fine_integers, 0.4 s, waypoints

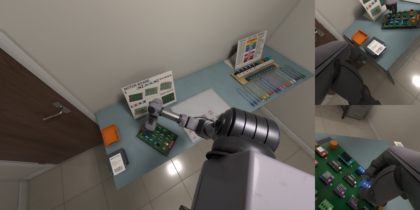R 335 -290 94, 0 0 -100, -9 100 0, 11, tips 15 34 124, 22 60 125, 5 59 125, -12 43 56, -28 40 50. L 346 279 370, -23 8 -97, -55 81 20, 96, tips 15 12 123, 26 -105 124, 5 -106 125, -16 -106 122, -40 -102 103. Base. Head -64 60. Camera 189 -60 936, 22 -45 -87, -90 -44 0
33546,-29025,9390,1396,-31353,-70,1050,1520,3397,12369,2157,5969,12526,500,5927,12492,-1176,4265,5561,-2772,4001,5042,34572,27923,36958,8783,-27984,-2177,9600,1507,1200,12308,2592,-10546,12443,500,-10623,12529,-1612,-10635,12168,-3973,-10205,10317,0,0,0,-11178,10489

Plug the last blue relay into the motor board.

39691,-23747,7279,-1671,-31414,-81,0,1717,5269,11650,2056,4914,12143,500,5006,12060,-1165,4268,5554,-2741,3968,5062,34607,27956,36977,8787,-27981,-2155,9600,1501,1196,12309,2592,-10541,12444,500,-10618,12530,-1612,-10634,12168,-3972,-10202,10319,5,-27,-3,-11173,10489
